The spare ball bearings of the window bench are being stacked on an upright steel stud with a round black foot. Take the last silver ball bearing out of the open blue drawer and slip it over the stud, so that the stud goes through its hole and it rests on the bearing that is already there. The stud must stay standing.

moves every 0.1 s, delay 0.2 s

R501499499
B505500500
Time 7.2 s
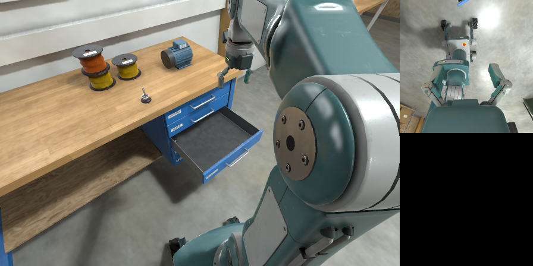C549 R526574358500600501595499531070

B518500500
B533500500
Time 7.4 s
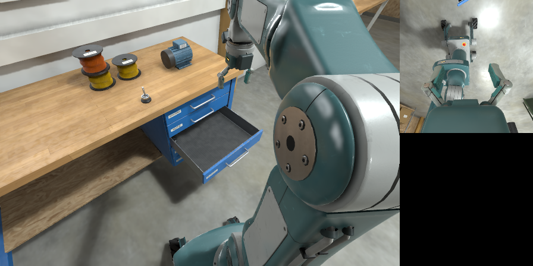C549 R525574358500600501595499531070

R500499501 B545500500
B550500500
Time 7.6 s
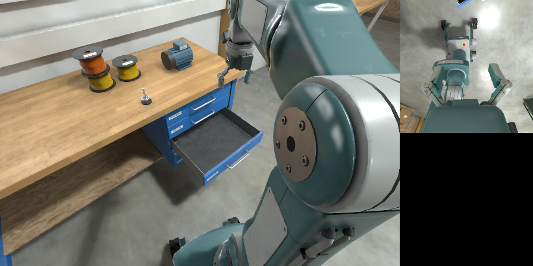C548 R522571366500600501595499530070

B548500500
B539500499
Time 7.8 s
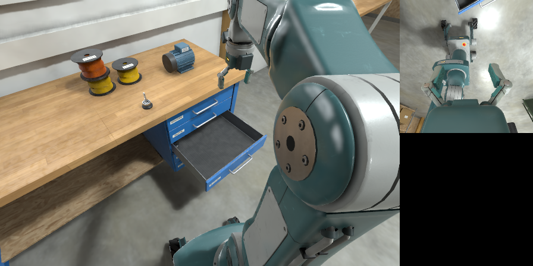C549 R524575367500600501595499531070

B525500499
hold
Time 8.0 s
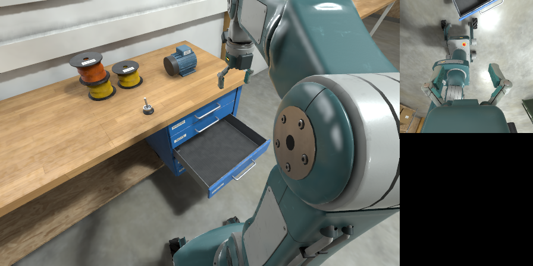C549 R523570369500600501595499532070

hold
hold
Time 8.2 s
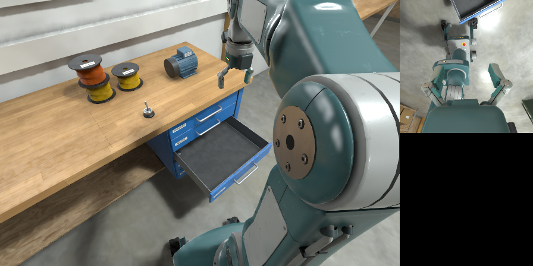C549 R522575361500600500595499531070

hold
hold
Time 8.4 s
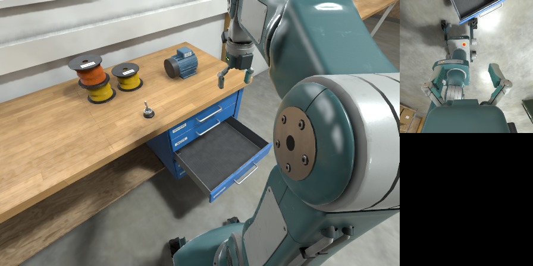C549 R522575361500600501595499531070

R501510500500499500486
R501523501499498500500
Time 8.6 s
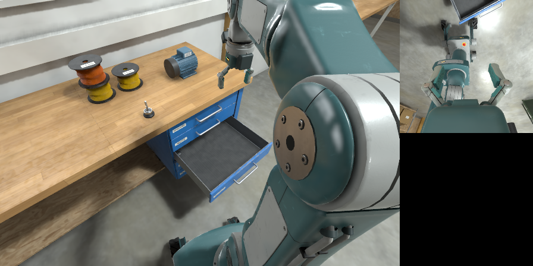C549 R522575361500600501595499531070

R501534503499498500500
R501541503499497500500
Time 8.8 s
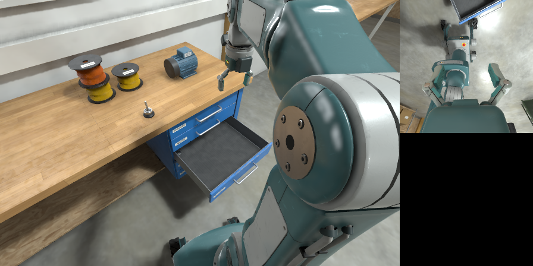C549 R522581361500600500595500532060

R501546503498496499500
R501549504498496499500
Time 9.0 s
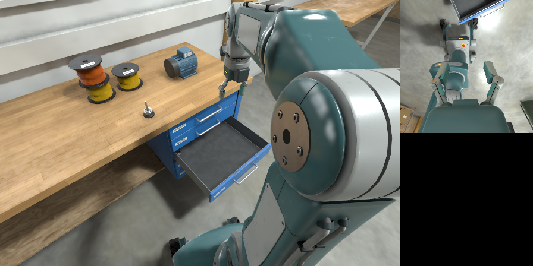C549 R522590362501600499594500534056

R501551504499496499500
R501552504499496499500
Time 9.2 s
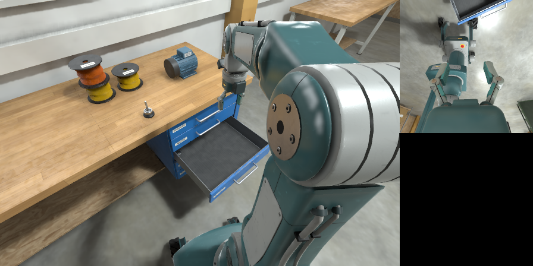C549 R522601363501600497593500537056

R501551504498495499500
R501551504498495500500
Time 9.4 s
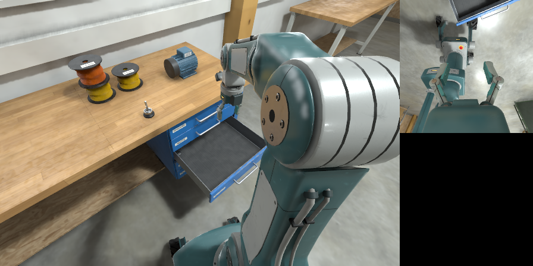C549 R523613365502600496592499540056

R500551503499496500500
R501551504499496499500
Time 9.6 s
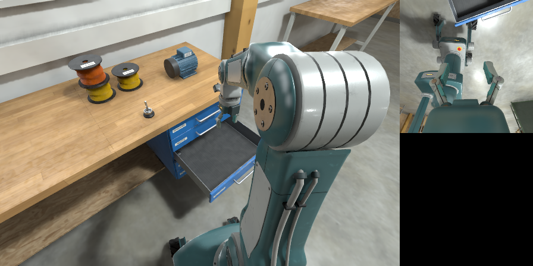C549 R523625366503600494590500544056

R501551504499496499500
R501551503499496499500
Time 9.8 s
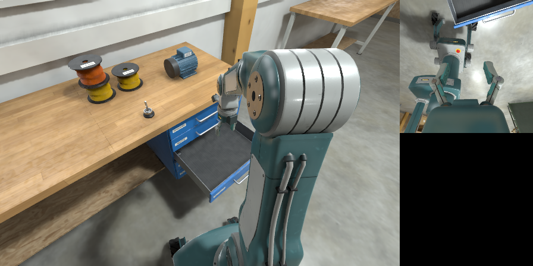C549 R523637367504600493588500547056

R501551503499496499500
R501550504499496499500
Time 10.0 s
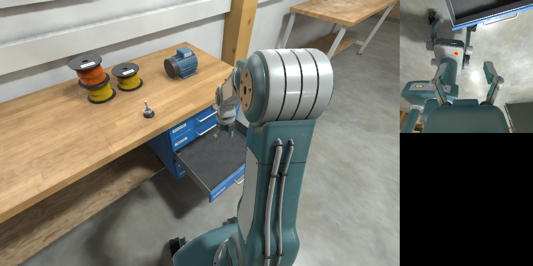C549 R523649368505600492587500549056

R501551504499496499500
R501551503499495499500
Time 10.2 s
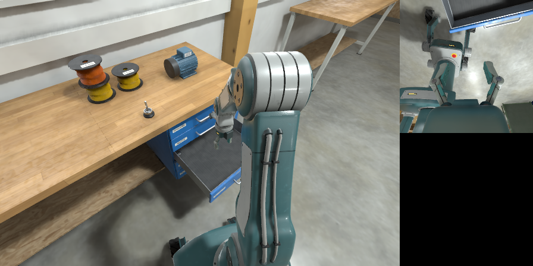C549 R523661369506599491585500552056

R502550501499495499500
R502551501499496499500
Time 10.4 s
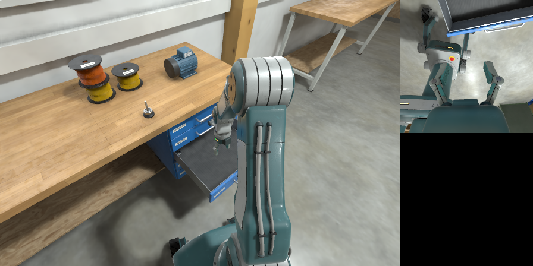C549 R523673370507599490583500555056

R502551500499496499500
R503551499499496499500
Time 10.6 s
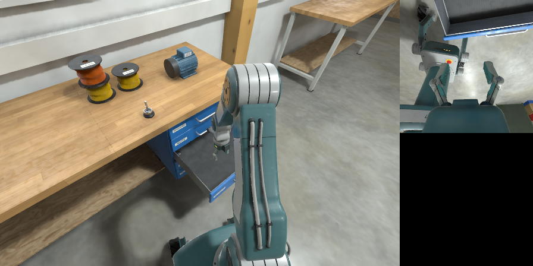C549 R523684370508599489582500558056

R503551499499496499500
R503551498499496499500
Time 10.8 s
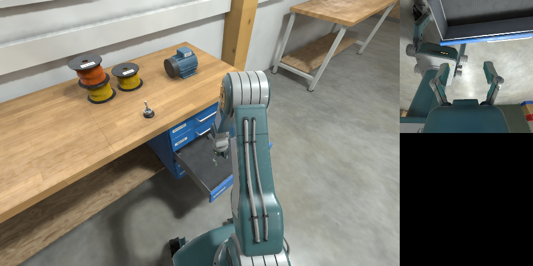C549 R524696370509599488580500560056

R503552497
R504551497500499500500
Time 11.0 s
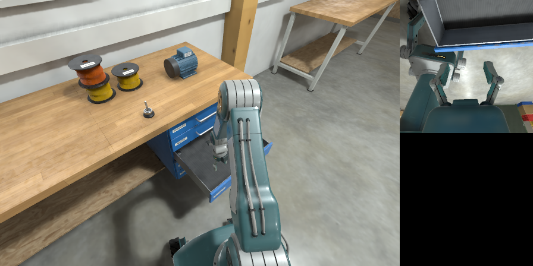C549 R524708370511599487578500563056

R504545496
R503538496
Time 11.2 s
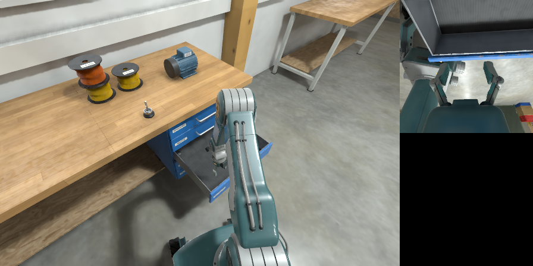C549 R525720369511598486577501564056

R502528497
R502519498
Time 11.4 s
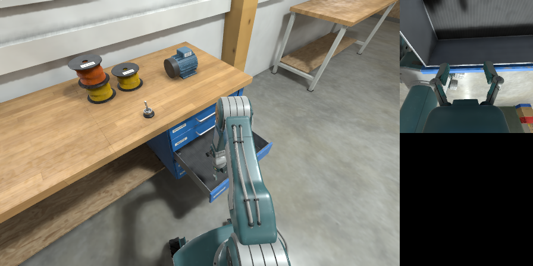C549 R526729368511598486577501564056

R501509499
hold
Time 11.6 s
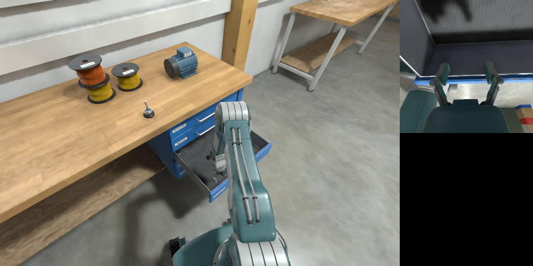C549 R526734368511598486577500564056

hold
hold
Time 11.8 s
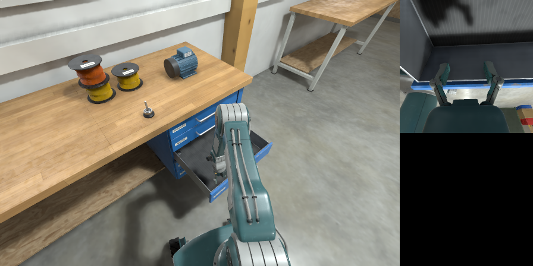C549 R526735368511599487577500563056

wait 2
R501498499
R501497498
hold
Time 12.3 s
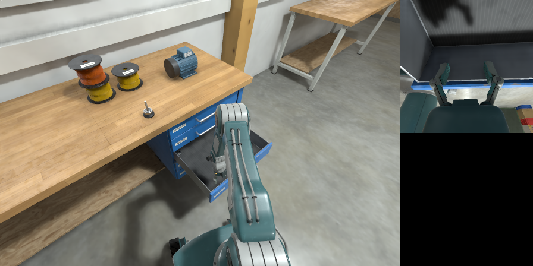C549 R526735368511599487577500564056

hold
hold
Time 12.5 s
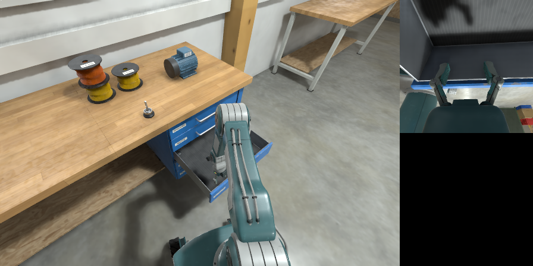C549 R526734368511599487577500564056

R504499495
R507498491
R507498491
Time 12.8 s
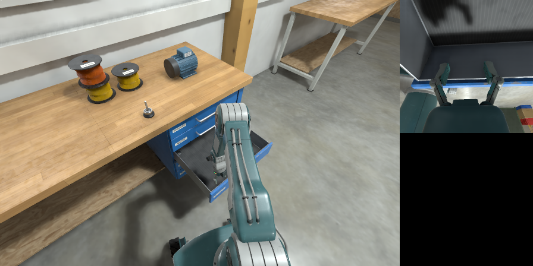C549 R526734367511599487577500564056

R506499492
R507499491
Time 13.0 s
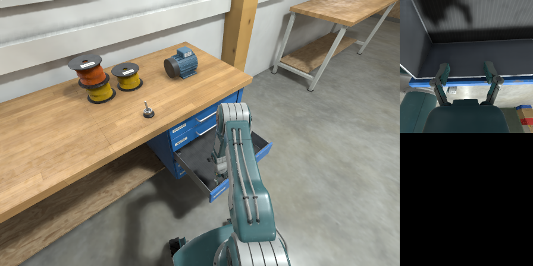C549 R528734365511599487577500564056

R509499488
R511499486
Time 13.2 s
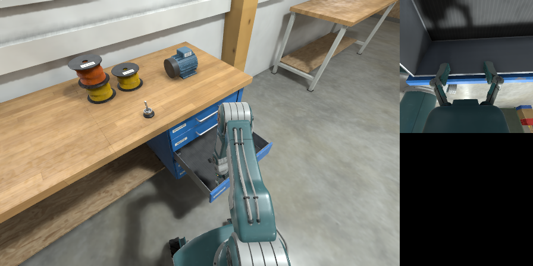C549 R529734364511599487577500564056

R513499484
R515499482
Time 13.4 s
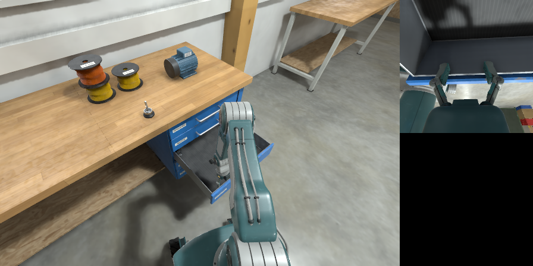C549 R531734362510599487577500564056

R515499481
R514499483
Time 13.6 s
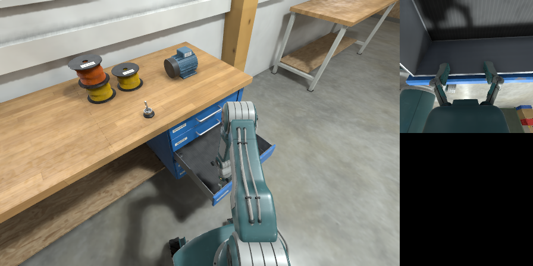C549 R534734358511599487577500564056

R512499485
R510499488
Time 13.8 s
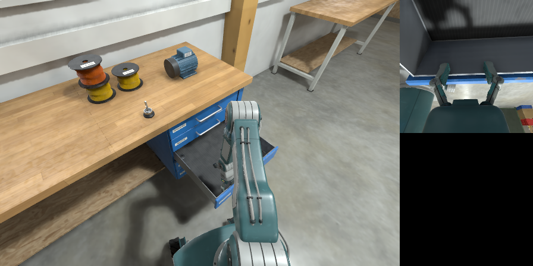C549 R537734355510599487577500564056

R507499491
R504499495
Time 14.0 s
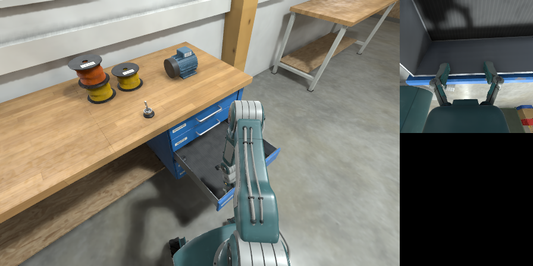C549 R539734352510599487577500564056

hold
R501499498
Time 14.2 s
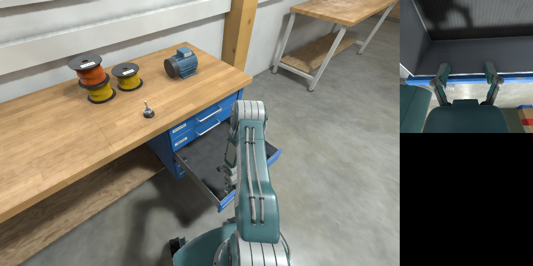C549 R540734351510599487577500564056

hold
hold
R496495504
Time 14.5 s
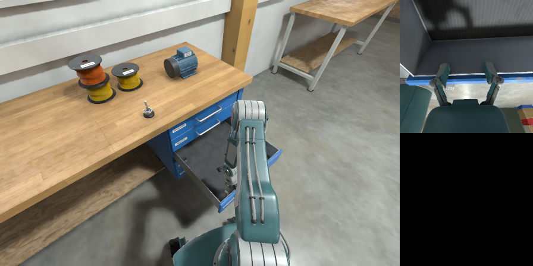C549 R540734351510599487577500564056

R490491512
R481488522
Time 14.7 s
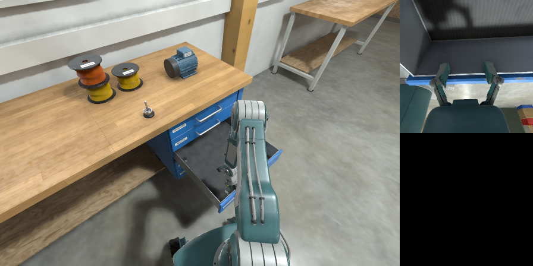C549 R540734351511599487577500564056

R474487529
R469489536
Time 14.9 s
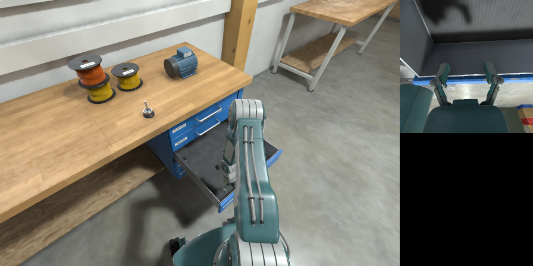C549 R536732356511599487577500564056

R466492539501499500500
R465496538504495503500
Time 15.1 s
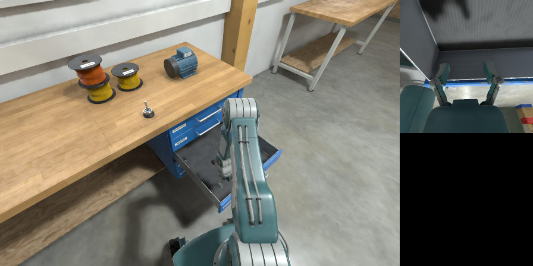C549 R529729364511599487577500564056

R467499536507491507500
R470500534509489509500
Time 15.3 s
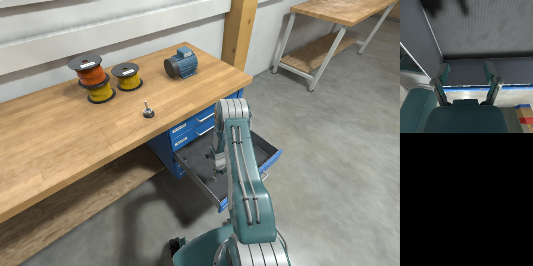C549 R521728373510599489575500566056

R472500532510488510500
R473499529509488510500
